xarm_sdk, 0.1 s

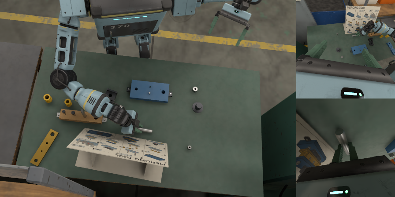R 568 -22 878, 18 50 -85, -94 34 0, 19. L 347 348 1309, 64 -46 -62, -62 -78 -6, 110. Base. Camera 931 -120 2349, -33 11 -94, 16 99 5
right.set_servo_cartesian([567.6, -21.7, 877.6, 179.9, 31.7, -109.6])
right.set_gripper_position(149)
left.set_servo_cartesian([347.4, 347.9, 1309.2, -174.8, -51.6, -42.7])
left.set_gripper_position(850)
base.move(0.0, 0.0, 0.0)

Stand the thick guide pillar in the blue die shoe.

right.set_servo_cartesian([567.6, -21.6, 894.1, 179.9, 31.7, -109.7])
right.set_gripper_position(0)
